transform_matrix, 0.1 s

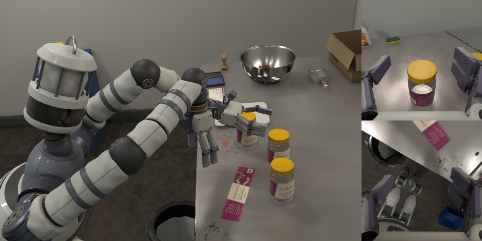R 442 78 220, 0 0 -100, 52 -85 0, 93. L 651 291 179, 95 -26 -14, -26 -96 0, 102. Camera 523 -905 948, -11 84 -53, 99 7 -10
right matrix: 0.855 0.519 -0.002 0.442 0.519 -0.855 -0.002 0.078 -0.003 0.001 -1.000 0.220; gripper: 0.093
left matrix: 0.137 -0.263 0.955 0.651 -0.039 -0.965 -0.260 0.291 0.990 -0.002 -0.143 0.179; gripper: 0.102

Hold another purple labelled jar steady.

right matrix: 0.855 0.519 -0.003 0.442 0.519 -0.855 -0.002 0.078 -0.003 0.000 -1.000 0.220
left matrix: 0.137 -0.263 0.955 0.652 -0.039 -0.965 -0.260 0.291 0.990 -0.002 -0.143 0.176
